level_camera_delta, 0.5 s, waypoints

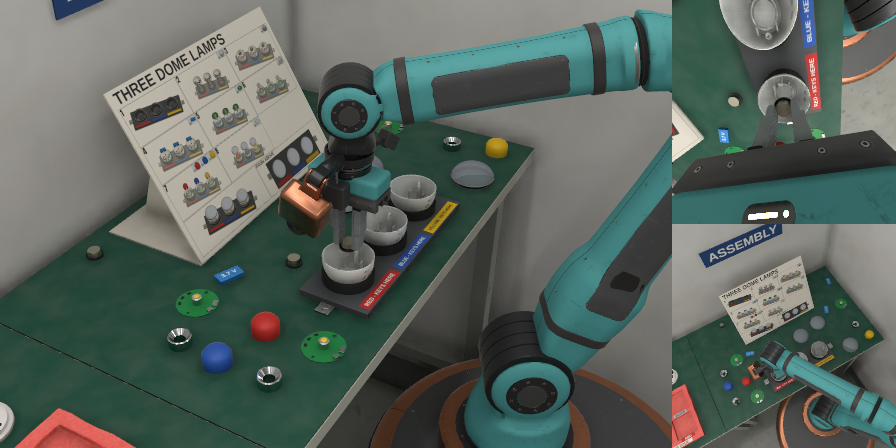R 18 724 1018, 0 100 0, 87 0 -50, 20. Camera 1612, 0 57 82, 100 0 0

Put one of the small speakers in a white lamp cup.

R500515499500500500494
